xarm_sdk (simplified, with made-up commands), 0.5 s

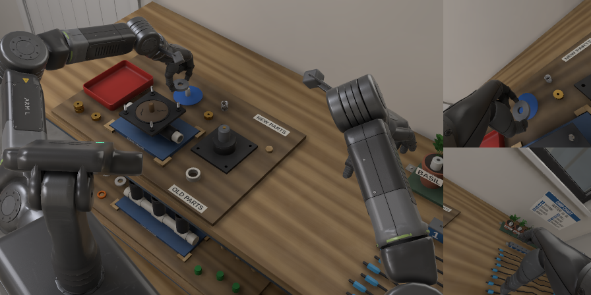R 544 -99 330, 0 0 -100, 100 0 0, 96, tips 15 -12 123, 21 106 124, 4 106 125, -13 107 122, -28 104 102. L 568 524 92, -1 0 -100, -99 -17 1, 27, tips 15 -17 124, 15 -73 125, 6 -44 68, -10 -41 60, -22 -40 55. Base. Camera -90 -452 1061, 44 53 -72, 77 -64 0
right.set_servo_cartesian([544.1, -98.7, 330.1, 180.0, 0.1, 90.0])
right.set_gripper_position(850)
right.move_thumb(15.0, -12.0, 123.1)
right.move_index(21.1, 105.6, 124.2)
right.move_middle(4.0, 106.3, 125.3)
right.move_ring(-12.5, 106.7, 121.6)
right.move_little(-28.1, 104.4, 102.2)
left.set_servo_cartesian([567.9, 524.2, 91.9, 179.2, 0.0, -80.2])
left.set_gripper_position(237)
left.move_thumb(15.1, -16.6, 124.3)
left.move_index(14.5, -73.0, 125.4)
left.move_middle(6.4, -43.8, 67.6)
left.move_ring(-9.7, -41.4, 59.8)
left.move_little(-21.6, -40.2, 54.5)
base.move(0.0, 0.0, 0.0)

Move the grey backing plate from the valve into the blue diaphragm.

right.set_servo_cartesian([543.2, -98.7, 330.6, 180.0, 0.0, 90.0])
left.set_servo_cartesian([597.9, 535.2, 72.2, 179.7, 0.1, -80.1])
left.set_gripper_position(102)
left.move_thumb(16.1, -24.6, 123.3)
left.move_index(16.0, -65.0, 124.4)
left.move_middle(6.4, -44.8, 64.7)
left.move_ring(-10.7, -42.4, 57.8)
left.move_little(-21.6, -41.1, 52.4)
base.move(0.1, 0.0, 0.0)
